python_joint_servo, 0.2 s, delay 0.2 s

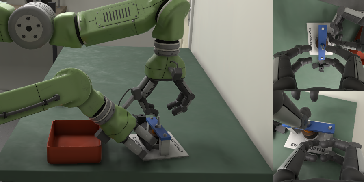R joints -38 6 39 52 155 59 -94, 609 181 864, 65 36 -67, 49 -87 1, 0, tips 1 -2 143, 18 11 108, -18 11 108, -18 -11 108. L joints 4 31 43 31 131 133 144, 639 232 932, 0 0 -100, -96 -28 0, 33, tips 18 24 130, 18 -25 131, -18 -24 131, -18 24 130. Torso joints 707. Base. Camera 614 -730 1306, -4 95 -32, 100 5 3
right.servo_j([-0.667, 0.097, 0.683, 0.915, 2.712, 1.025, -1.644])
right.gripper.move(0.000)
right.move_thumb(0.001, -0.002, 0.143)
right.move_index(0.018, 0.011, 0.108)
right.move_middle(-0.018, 0.011, 0.108)
right.move_ring(-0.018, -0.011, 0.108)
left.servo_j([0.062, 0.538, 0.758, 0.540, 2.280, 2.330, 2.505])
left.gripper.move(0.033)
left.move_thumb(0.018, 0.024, 0.130)
left.move_index(0.018, -0.025, 0.131)
left.move_middle(-0.018, -0.024, 0.131)
left.move_ring(-0.018, 0.024, 0.130)
torso.move(0.707)
base.move(0.000, 0.000, 0.000)

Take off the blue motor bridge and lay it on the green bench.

right.servo_j([-0.663, 0.105, 0.651, 0.884, 2.722, 1.016, -1.637])
right.gripper.move(0.009)
right.move_thumb(-0.008, -0.015, 0.146)
left.servo_j([0.058, 0.554, 0.739, 0.541, 2.285, 2.325, 2.538])
left.move_thumb(0.018, 0.025, 0.131)
left.move_index(0.018, -0.024, 0.131)
left.move_middle(-0.018, -0.024, 0.130)
torso.move(0.706)
